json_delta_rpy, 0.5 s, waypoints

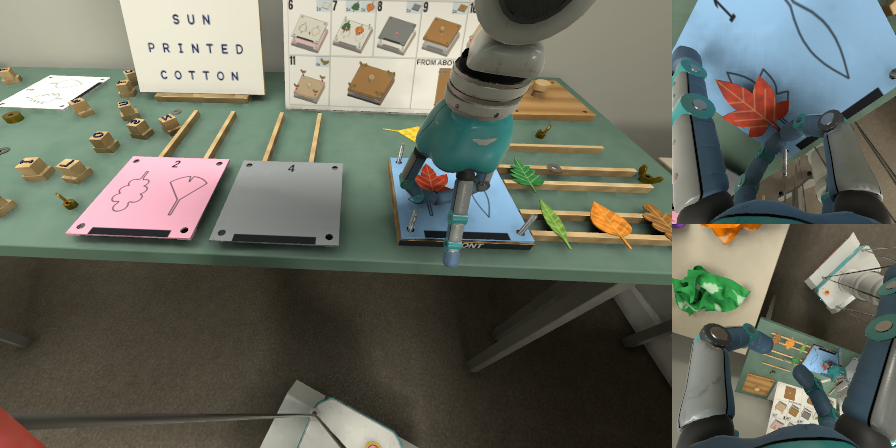R 321 -401 1245, 0 0 -100, 0 100 0, 30, tips 0 -22 111, 96 0 108, 0 21 111, -96 0 108. L 412 21 836, 3 2 -100, 39 -92 -1, 0, tips 0 5 111, 88 0 115, 0 -6 111, -85 0 117. Base. Head 25 50. Camera 146 33 1074, 58 27 -77, 42 -91 0

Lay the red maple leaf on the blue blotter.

{"right": {"thumb": {"thumb_x": 0.0, "thumb_y": -0.1, "thumb_z": 0.0}, "index": {"index_x": 0.4, "index_y": 0.0, "index_z": -0.5}, "middle": {"middle_x": 0.0, "middle_y": 0.3, "middle_z": 0.1}, "ring": {"ring_x": -0.4, "ring_y": 0.0, "ring_z": -0.5}}, "left": {"position": {"x": 0.1, "y": 0.5, "z": -6.8}, "rotation": {"roll": 0.0, "pitch": 0.0, "yaw": 0.1}, "thumb": {"thumb_x": 0.0, "thumb_y": -3.2, "thumb_z": -2.6}, "index": {"index_x": -0.3, "index_y": 0.0, "index_z": 0.2}, "middle": {"middle_x": 0.0, "middle_y": 4.9, "middle_z": -3.6}, "ring": {"ring_x": -3.6, "ring_y": 0.0, "ring_z": -2.9}}, "head": {"pan": -0.1, "tilt": 0.0}}
